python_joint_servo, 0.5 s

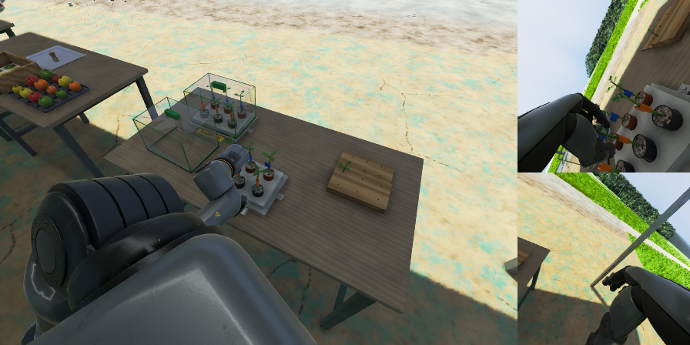R joints 60 93 -18 118 92 -93 44, 513 -303 1390, 0 0 -100, 100 0 0, 96, tips 17 -13 122, 29 106 123, 6 107 125, -18 107 121. L joints -39 12 8 127 -21 -42 20, 354 497 952, 15 49 -86, -91 -26 -31, 13, tips 17 -26 124, 25 -67 125, 6 -44 75, -13 -40 67. Torso joints 766. Base. Head 52 50. Camera 98 60 1516, 40 50 -77, 78 -62 0
right.servo_j([1.042, 1.618, -0.309, 2.059, 1.598, -1.618, 0.766])
right.gripper.move(0.096)
right.move_thumb(0.017, -0.013, 0.122)
right.move_index(0.029, 0.106, 0.123)
right.move_middle(0.006, 0.107, 0.125)
right.move_ring(-0.018, 0.107, 0.121)
left.servo_j([-0.683, 0.217, 0.148, 2.224, -0.374, -0.734, 0.342])
left.gripper.move(0.013)
left.move_thumb(0.017, -0.026, 0.124)
left.move_index(0.025, -0.067, 0.125)
left.move_middle(0.006, -0.044, 0.075)
left.move_ring(-0.013, -0.040, 0.067)
torso.move(0.766)
base.move(0.000, 0.000, 0.000)
head.move(0.899, 0.873)

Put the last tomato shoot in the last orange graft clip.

right.servo_j([1.045, 1.614, -0.312, 2.058, 1.596, -1.619, 0.766])
left.servo_j([-0.705, 0.228, 0.118, 2.373, -0.366, -0.866, 0.317])
left.move_middle(0.006, -0.044, 0.074)
